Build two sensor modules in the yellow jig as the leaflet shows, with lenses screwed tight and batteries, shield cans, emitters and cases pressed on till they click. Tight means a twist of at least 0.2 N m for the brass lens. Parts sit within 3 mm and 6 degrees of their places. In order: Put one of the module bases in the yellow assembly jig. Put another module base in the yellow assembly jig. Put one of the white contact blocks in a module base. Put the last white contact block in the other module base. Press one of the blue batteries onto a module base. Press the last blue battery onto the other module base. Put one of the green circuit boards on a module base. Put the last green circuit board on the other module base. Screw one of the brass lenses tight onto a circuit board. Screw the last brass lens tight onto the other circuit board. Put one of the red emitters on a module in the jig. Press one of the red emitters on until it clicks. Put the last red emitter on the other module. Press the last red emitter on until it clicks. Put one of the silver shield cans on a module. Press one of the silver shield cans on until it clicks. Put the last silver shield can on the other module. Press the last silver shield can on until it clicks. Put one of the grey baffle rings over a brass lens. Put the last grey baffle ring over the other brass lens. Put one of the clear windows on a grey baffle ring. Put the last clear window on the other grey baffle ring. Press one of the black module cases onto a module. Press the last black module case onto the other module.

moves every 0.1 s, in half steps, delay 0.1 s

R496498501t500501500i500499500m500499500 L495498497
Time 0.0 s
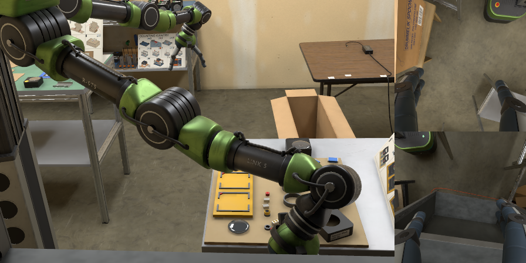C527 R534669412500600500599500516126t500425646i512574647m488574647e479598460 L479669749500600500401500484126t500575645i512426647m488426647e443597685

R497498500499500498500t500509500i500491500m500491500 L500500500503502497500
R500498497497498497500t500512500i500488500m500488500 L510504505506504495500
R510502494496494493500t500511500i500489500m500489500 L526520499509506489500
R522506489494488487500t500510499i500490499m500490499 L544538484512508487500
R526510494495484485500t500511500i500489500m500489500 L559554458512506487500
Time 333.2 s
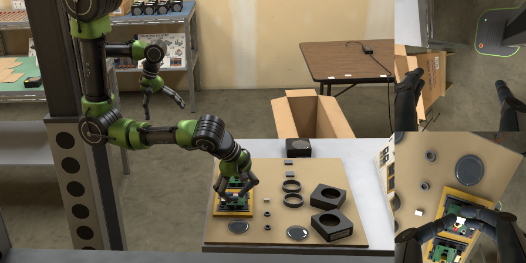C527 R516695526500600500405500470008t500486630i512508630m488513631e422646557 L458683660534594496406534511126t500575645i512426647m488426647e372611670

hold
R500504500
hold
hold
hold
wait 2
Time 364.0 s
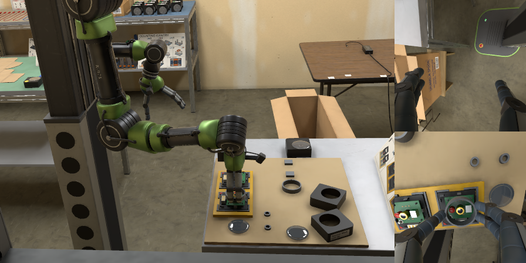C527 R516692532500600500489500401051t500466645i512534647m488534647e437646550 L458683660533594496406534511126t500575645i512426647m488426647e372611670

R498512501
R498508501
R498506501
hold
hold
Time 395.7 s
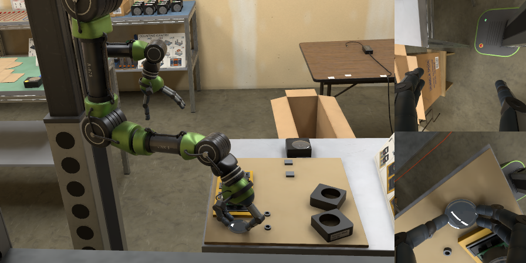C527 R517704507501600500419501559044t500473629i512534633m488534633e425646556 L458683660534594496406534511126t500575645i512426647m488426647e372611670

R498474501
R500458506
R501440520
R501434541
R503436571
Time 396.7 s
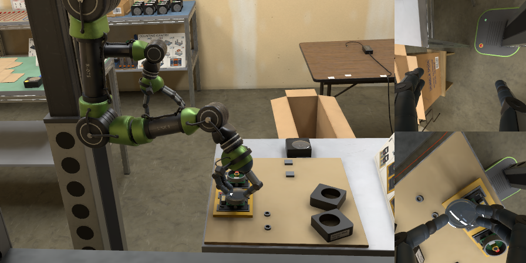C527 R518689530500600499419500559043t500473629i512534633m488533633e419646554 L458683660533594496406534511126t500575645i512426647m488426647e372611670

R507498644
R506500634
R506508608
R503514581
R502518548
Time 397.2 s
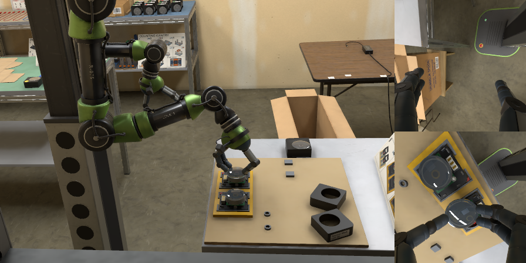C527 R519689556500600499419500559043t500473629i512534633m488533633e421646550 L458683660533594496406534511126t500575645i512426647m488426647e372611670

R500518524
hold
R498508501
hold
hold
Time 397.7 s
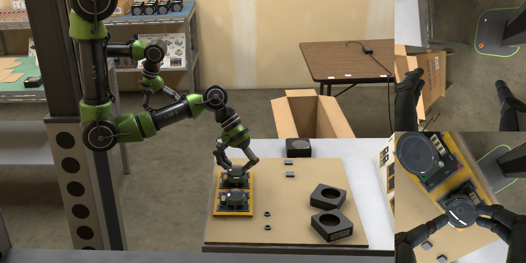C527 R519692560500600500419500559043t500473629i512534633m488533633e422646550 L458683660533594496406534511126t500575645i512426647m488426647e372611670

hold
R500500500
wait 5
R502502499
R503504497
R503506497
R503506497
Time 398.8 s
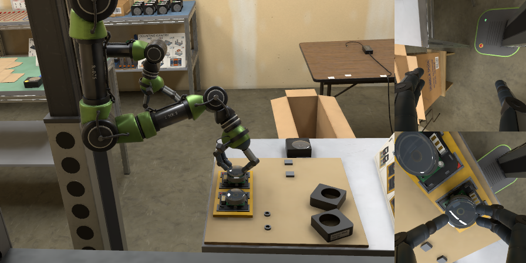C527 R519693560500600500419500559043t500473629i512534633m488533633e422646550 L458683660533594496406534511126t500575645i512426647m488426647e372611670

R502508499
R500508500
R500508500
R499506498
R499506498
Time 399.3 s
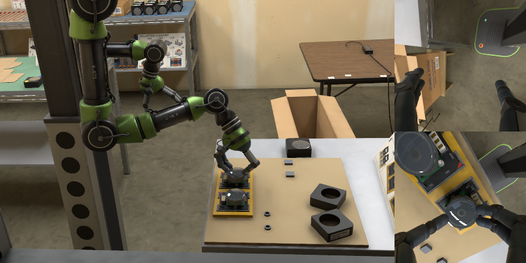C527 R520694560500600500419500559043t500473629i512534633m488533633e422646550 L458683660533594496406534511126t500575645i512426647m488426647e372611670

hold
hold
hold
R500498500
R500494500
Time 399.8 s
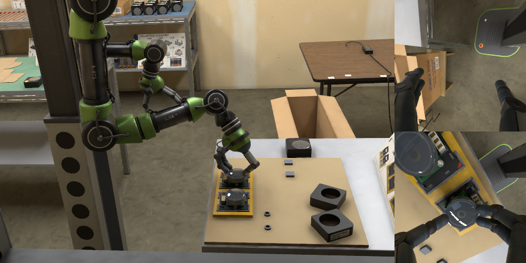C527 R519695560500600500419500559043t500473629i512534633m488533633e422646550 L458683660533594496406534511126t500575645i512426647m488426647e372611670

hold
R497496500
hold
R497502500
R500504500
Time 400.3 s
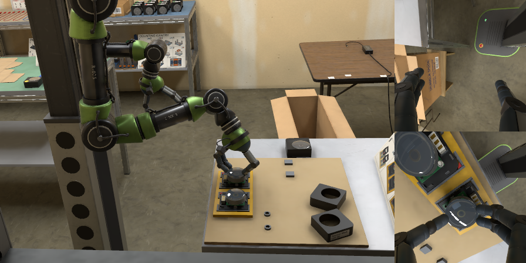C527 R519694560500600500419500559043t500473629i512534633m488533633e422646550 L458683660533594496406534511126t500575645i512426647m488426647e372611670

hold
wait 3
R500502500
Rt500503499m500498500
R500500500t500501500i500499500m500499500
R500498500t500499500i500501501m500501501
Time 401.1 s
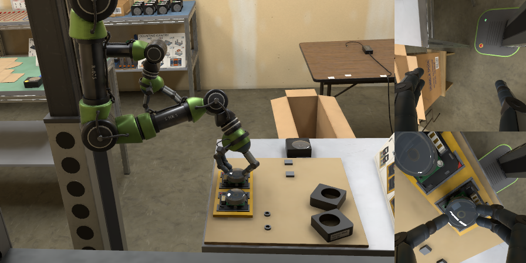C527 R519695560500600500419500559043t500473629i512534633m488534633e422646550 L458683660533594496406534511126t500575645i512426647m488426647e372611670

R499494498t500498500i500502503m500502503
R499494498t500496500i500504505m500504505
R499492498t500492504i500506509m500506509
R500492500t500490507i500503504m500503504
R500488500i500499500m500499500
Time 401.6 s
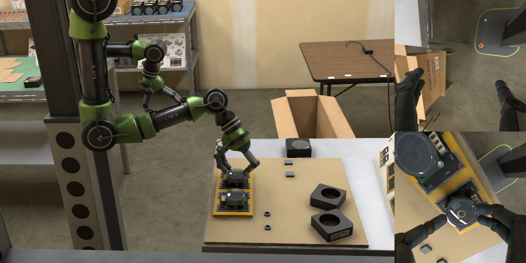C527 R519694559500600500419500559052t500469630i512538638m488538638e422646550 L458683660533594496406534511126t500575645i512426647m488426647e372611670

R503482500t500496504
R510474497m500499498
R523470491t500496506i500504505m500504505
R549474477t500488509i500510507m500510507
R575480465t500486507i500517507m500516507
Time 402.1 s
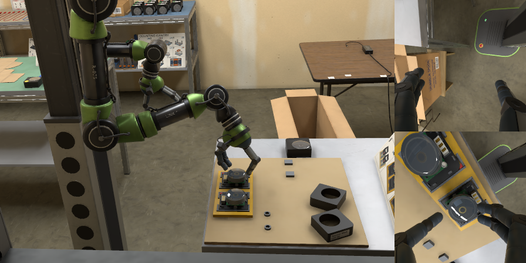C527 R521690559500600500419500559064t500459640i512540641m488540641e425646551 L458683660534594496406534511126t500575645i512426647m488426647e372611670

R603492454t500486504i500514504m500514504
R621498447t500492501
R631502441499498498500
R634502438499498498500
R636500437
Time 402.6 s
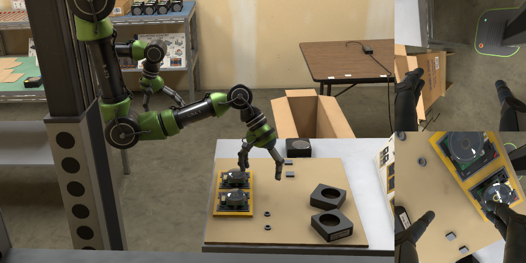C527 R542689549499600500419499558095t500443645i512556647m488556647e446645553 L458683660533594496406534511126t500575645i512426647m488426647e372611670

R634500438499498498500
R634500438
R632502440499498498500
R622508443
R608514450
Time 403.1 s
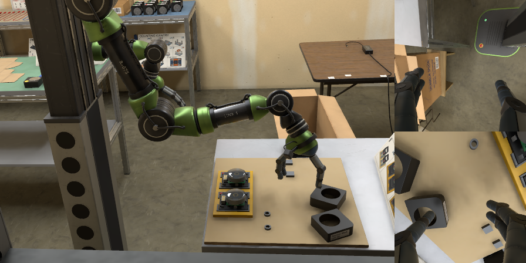C527 R569689537499600500418499557096t500443645i512556647m488556647e471638550 L459683660533594496406534511126t500575645i512426647m488426647e372611670

R578516465
R550514478
R525510489
R510504494
hold
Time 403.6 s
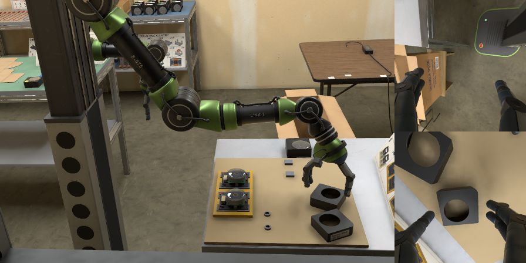C527 R582692531499600500418499557096t500443645i512556647m488556647e482632548 L459683660533594496406534511126t500575645i512426647m488426647e371611670

hold
hold
R500508500502498499500
R498516501
R498524501
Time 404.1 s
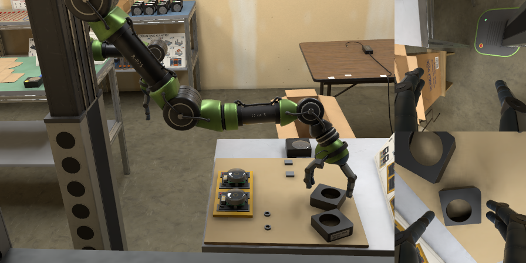C527 R583693531500600500418500557096t500443645i512556647m488556647e482632548 L459683660533594496406534511126t500575645i512426647m488426647e372611670

R498526501500498500500
R498524501
R498522501t500505500i500497500m500497500
R497516500i500496500m500496500
R497510500t500506500m500496500
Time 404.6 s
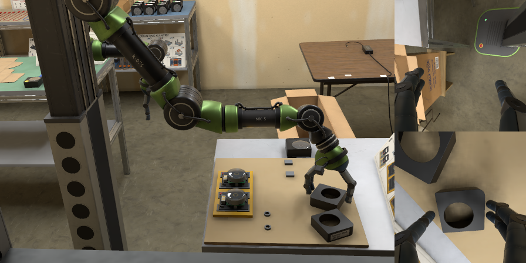C527 R583698531500600500417500556090t500446645i512554647m488554647e483631548 L459683660533594496406534511126t500575645i512426647m488426647e372611670

R497506500t500505500i500496500m500496500
Rt500506500i500496500m500496500
Rt500506500i500496500m500496500
Rt500505498i500496500m500495500
Rt500501500i500501500m500500499
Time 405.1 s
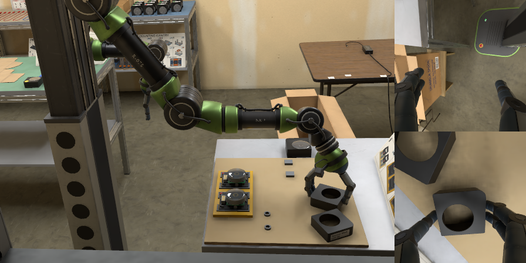C527 R583699531500600500417500556079t500453645i512550647m488550647e483631548 L459683660533594496406534511126t500575645i512426647m488426647e372611670

Rt500508500i500494500m500494500
Rt500517500i500487500m500487500
Rt500524497i500481499m500481499
hold
Rt500524497i500480499m500480499
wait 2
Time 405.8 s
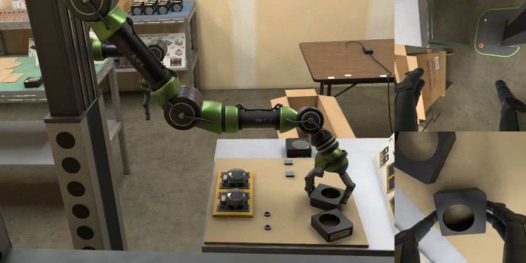C527 R583699531500600500417500556076t500456645i512549647m488549646e483631548 L459683660533594496406534511126t500575645i512426647m488426647e372611670

hold
hold
R496496501
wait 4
R497490500
R492480499500502500500
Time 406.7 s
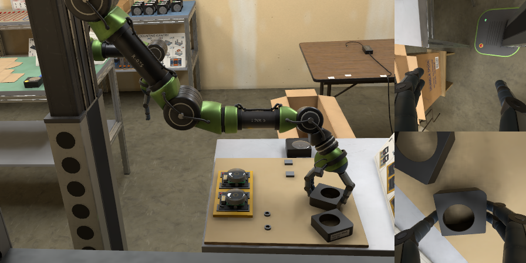C527 R583699531500600500417500556076t500456645i512549647m488549646e483632548 L459683660533594496406534511126t500575645i512426647m488426647e372611670

R476460500500510500500
R453446501500520500500
R425438501500534500500
R398442503500546500500
R374458503500556500500
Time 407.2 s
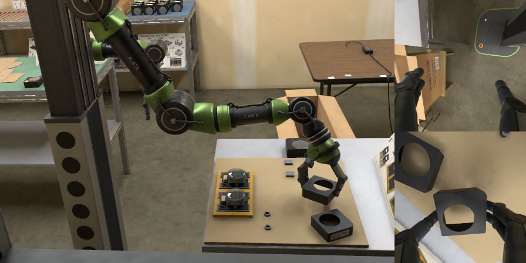C527 R575691531500600500424500565076t500456645i512549647m488549646e477635549 L459683660533594496406534511126t500575645i512426647m488426647e371611670

R359474504500564500500
R351488504501568502500
R348494503501570502500
R347496502501570502500
R347494502500570503500
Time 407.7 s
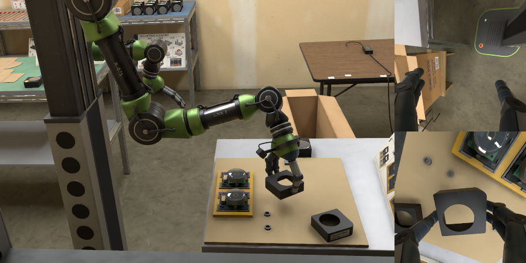C527 R548686532501600500458500591076t500456645i512549647m488549646e457643551 L458683660533594496406534511126t500575645i512426647m488426647e372611670

R351490501500568503500
R358488503500566503500
R379492503500556503500
R405500502500544503500
R438508501500528503500
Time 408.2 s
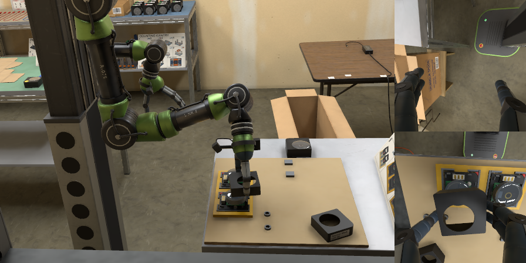C527 R521685533501600500500500600076t500456645i512549647m488549646e437646552 L458683660533594496406534511126t500575645i512426647m488426647e372612670

R466512500
hold
R494506500
R497504500500502500500
hold
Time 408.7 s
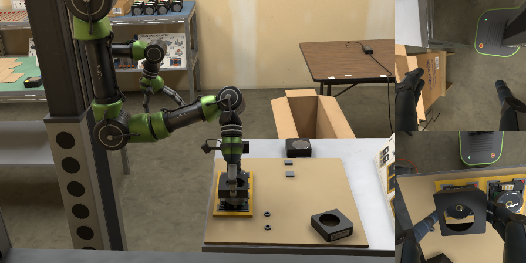C527 R515686533500600500510500600076t500456645i512549647m488549646e432646552 L458683660533594496406534511126t500575645i512426647m488426647e372611670

hold
hold
hold
hold
R501500502
hold
hold
R500500500
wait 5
R499506498
R500514497
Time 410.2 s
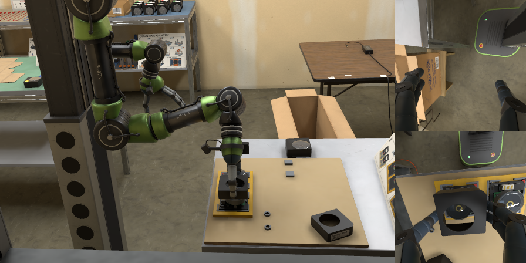C527 R515687533501600500510500599076t500456645i512549647m488549646e432646552 L458683660533594496406534511126t500575645i512426647m488426647e372611670

R500522497
R502524499
R500524500
R500522500
R500520500
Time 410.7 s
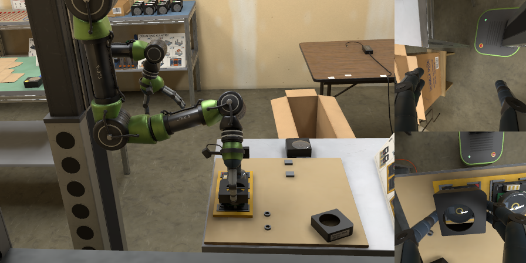C527 R515691532500600500510500599076t500456645i512549647m488549646e431646552 L458683660533594496406534511126t500575645i512426647m488426647e372611670

R500516500
R500514500
R499512498
R500510500
hold
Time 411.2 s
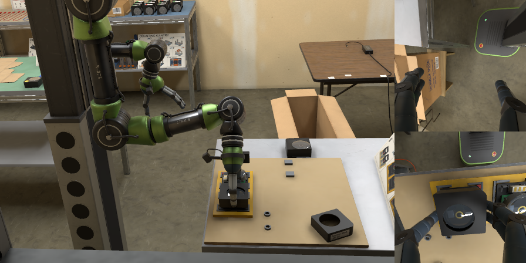C527 R515694532500600500510500599076t500456645i512549647m488549646e431646552 L458683660533594496406534511126t500575645i512426647m488426647e372611670

R500504500
hold
hold
R500506500t500527495i500476498m500476498
R500512500t500537490i500468495m500467496
R500516500t500539489i500467495m500466495
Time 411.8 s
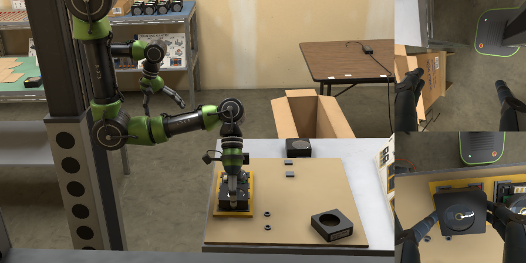C527 R515695532501600500510500599075t500456645i512549647m488549646e431646552 L458683660534594496406534511126t500575645i512426647m488426647e372611670

R500520500i500466495
R500522500
R500522500
hold
hold
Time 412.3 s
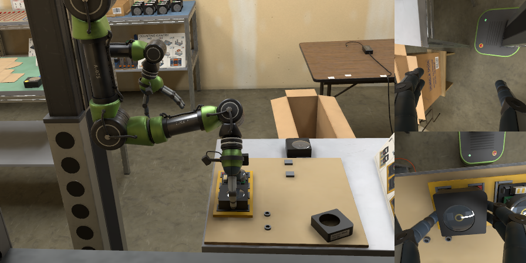C527 R515696532501600500510500599075t500457644i512549646m488549646e431646552 L458683660534594496407534511126t500575645i512426647m488426647e372611670

R502512499t500537490i500469496m500469496
R502504499t500527495i500478498m500478498
R502500499t500509499i500492500m500492500
R502498499t500499501i500501500m500501500
Rt500498501i500501500m500501500
Rt500497501i500502500m500502500
R500498500t500496500i500503500m500503500
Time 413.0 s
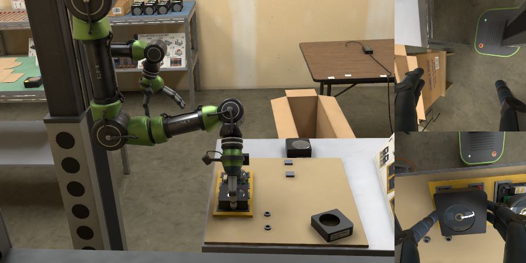C527 R515695532501600500510500599080t500454645i512551646m488551646e431647552 L458683660533594496406534511126t500575645i512426647m488426647e372612670

R500496500t500491500i500506500m500506500
R500492500i500505500m500504500
R500486500i500501500m500500501
R500474500i500498500
R504462499t500497500i500499500m500500501
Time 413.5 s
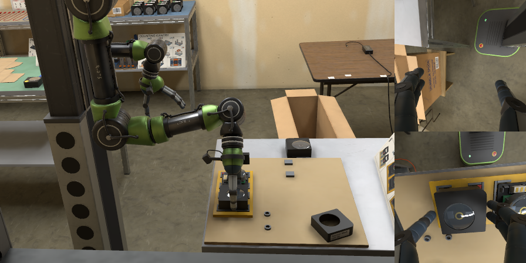C527 R515694532501600500510500599093t500445645i512556646m488556646e431646552 L458683660533594496406534511126t500575645i512426647m488426647e372611670

R518458490500496500500t500498500m500501500
R538464480500492500500i500501500
R566476467500486500500
R592490453500482500500
R612498444498478501500
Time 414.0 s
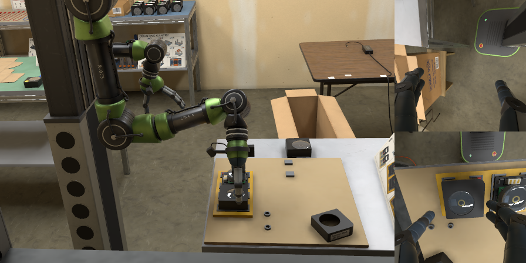C527 R522687529501600500505500600095t500443645i512556646m488556647e440646552 L458683660534594496406534511126t500575645i512426647m488426647e372611670

R621504436498476501500
R626504435500474500500
R627502434500474500500
R629500435499474498500
R629498435499474498500
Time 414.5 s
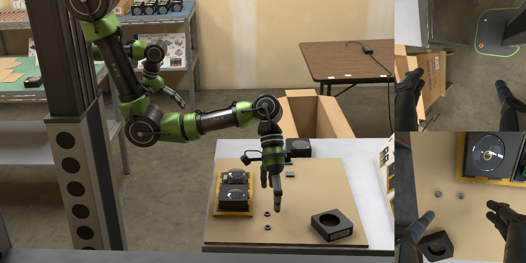C527 R543688518499600500491499600095t500443645i512556646m488556647e457643548 L459683660533594496406534511126t500575645i512426647m488426647e372611670

R627502436499474498500
R624506436500474497500
R613514441500476497500
R596520449500480497500
R570520464499486498500
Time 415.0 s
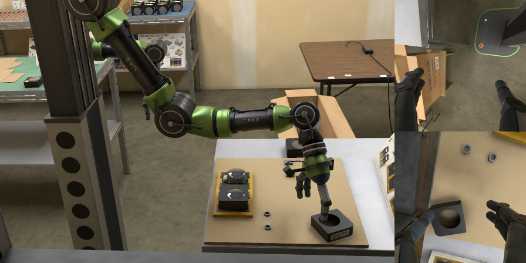C527 R568689505499600500473499596095t500443645i512556646m488556647e480633541 L459683660533594496406534511126t500575645i512426647m488426647e372611670

R544516478499490498500
R522510489
R510506497
hold
hold
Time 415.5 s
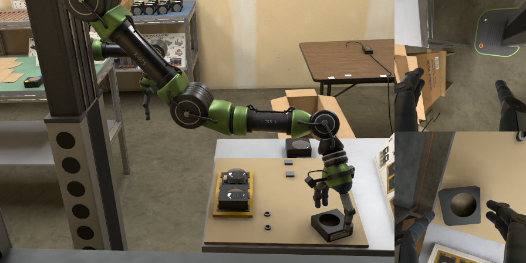C527 R578693500499600500467500594095t500443645i512556646m488556647e490625538 L459683660533594496406534511126t500575645i512426647m488426647e371611670

R500500500
hold
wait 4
R496496501
hold
hold
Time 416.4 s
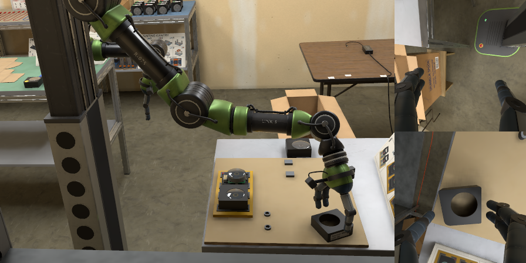C527 R578693500499600500467500594095t500443645i512556646m488556647e489625538 L459683660533594496406534511126t500575645i512426647m488426647e371611670

hold
R497506503
R495512504
R495520504500500497500
R495524504
R495524504
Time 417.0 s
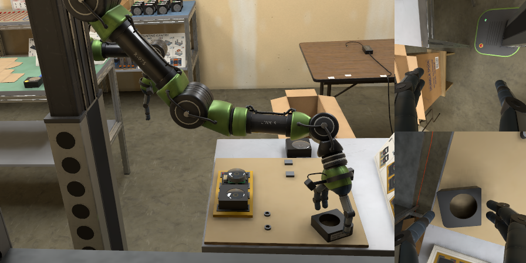C527 R578695500500600500467500594095t500443645i512556646m488556647e489626538 L459683660533594496406534511126t500575645i512426647m488426647e371611670

R497520503t500505500i500495500m500496500
R498514501i500494500
R498510501t500506500i500494500m500495500
Rt500505500i500494500m500495500
Rt500506500i500494500m500495500
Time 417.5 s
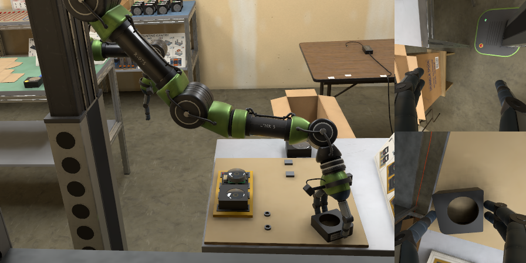C527 R578699501500600500467500594084t500449645i512549646m488551647e489626538 L459683660533594496406534511126t500575645i512426647m488426647e372611670

Rt500505500i500494500m500495500
Rt500501500i500499500m500495500
Rt500501500m500499500
Rt500510500i500493500m500494500
Rt500519499i500486500m500488500
Rt500526497i500480499m500482499
Rt500524497
Rt500524496i500479498m500481498
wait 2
R496492501500502500500
R493482504500506500500
R486466512500518500500
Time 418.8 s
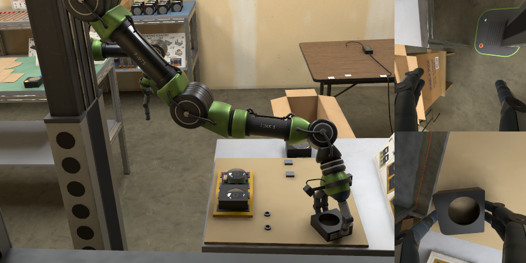C527 R578699501500600500467500594076t500454645i512547646m488547647e489626538 L459683660533594496406534511126t500575645i512426647m488426647e371611670

R478452521500534500500
R466444534500554500500
R457444542500570500500
R452454549500582500500
R448464553501586502500
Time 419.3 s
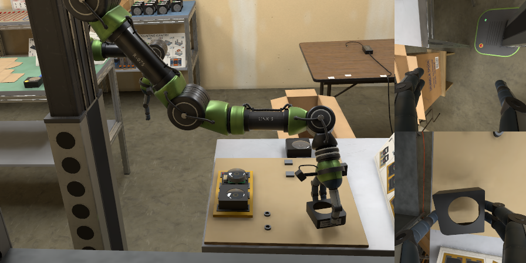C527 R572689506501600500496500600076t500454645i512547646m488547647e487628541 L459683660533594496406534511126t500575645i512426647m488426647e371611670

R446474554500590503500
R446476554502588499500
R443476554500574479500
R440476553499558456500
R436476554501548439500
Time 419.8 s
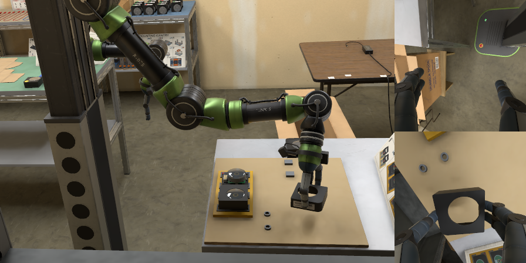C527 R564685515504600499547499588076t500454645i512547646m488547647e484630544 L459683660533594496406534511126t500575645i512426647m488426647e372611670

R435476553504548434500
R438480550514554436500
R445488547522560442500
R453494543531564450500
R457496539536566456500
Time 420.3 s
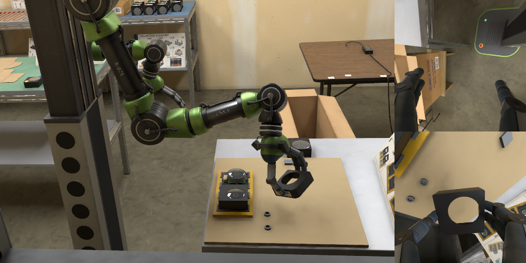C527 R552681526546588494571467563076t500454645i512547646m488547647e453644550 L458683660533594496406534511126t500575645i512426647m488426647e372611670

R460498537541568462500
R462500535547568468500
R463500534549570474500
R465500533551570480500
R466498531554570486500
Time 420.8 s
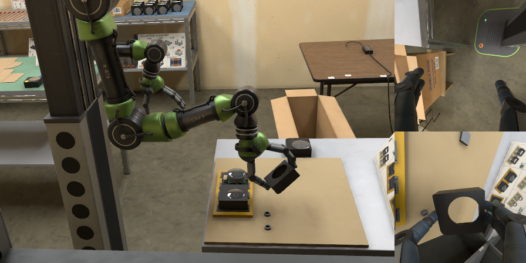C527 R546680533563578492577439519076t500454645i512547646m488547647e441646551 L458683660533594496406534511126t500575645i512426647m488426647e372611670

R468498530554570493500
R469498529556570497500
R471498530555570503500
R469500532556568507500
R468498533556568513500
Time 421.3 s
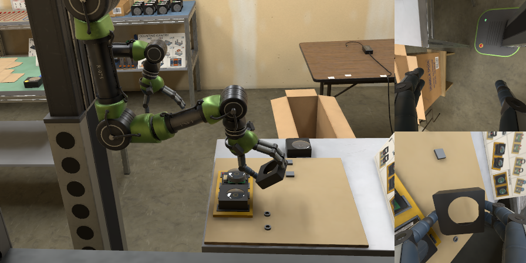C527 R539680540562578489566441454076t500454645i512547646m488547647e434646552 L458683660533594496406534511126t500575645i512426647m488426647e372611670

R466498534557568520500
R465498535553566526500
R461500541551564532500
R458502543547564539500
R453504550540562547500
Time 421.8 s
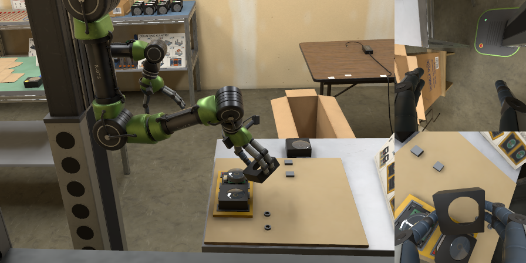C527 R533680546548588493544470415076t500454645i512547646m488547647e433646552 L458683660533594496406534511126t500575645i512426647m488426647e372611670

R452506554533560554500
R449510557522556557500
R449514557512554558500
R455518552506550544500
R461522541503544529500
